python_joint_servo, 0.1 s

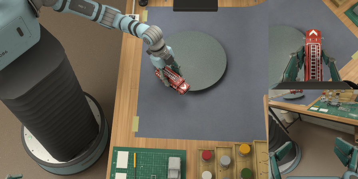R joints 18 39 61 91 -85 91, 418 -311 829, 28 76 -59, 92 -38 -5, 120. L joints 23 37 86 36 -85 1, 486 417 861, 42 2 -91, 5 -100 1, 54. Torso joints 349. Camera 1015 -141 2210, -39 27 -88, 69 72 -9
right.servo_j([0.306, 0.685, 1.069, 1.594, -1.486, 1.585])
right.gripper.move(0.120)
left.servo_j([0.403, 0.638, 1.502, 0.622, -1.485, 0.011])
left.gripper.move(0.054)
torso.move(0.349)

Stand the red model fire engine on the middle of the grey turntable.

left.servo_j([0.390, 0.666, 1.498, 0.586, -1.470, 0.138])
left.gripper.move(0.044)
